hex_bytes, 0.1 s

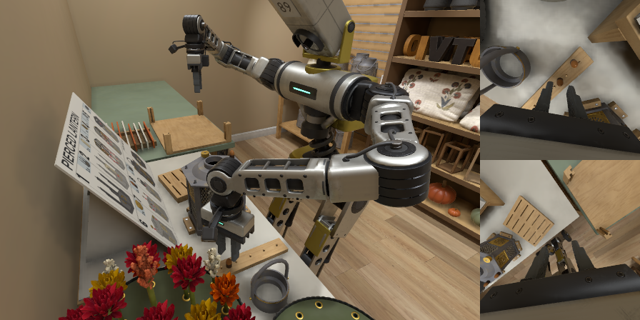R -157 232 987, 0 100 0, -1 0 100, 45. L -27 484 432, 0 100 -1, -84 0 55, 28. Base. Camera 546, 0 48 88, 100 0 0

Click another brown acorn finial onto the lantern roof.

80080080080080080096C7EE80686580080081DBF8800800800
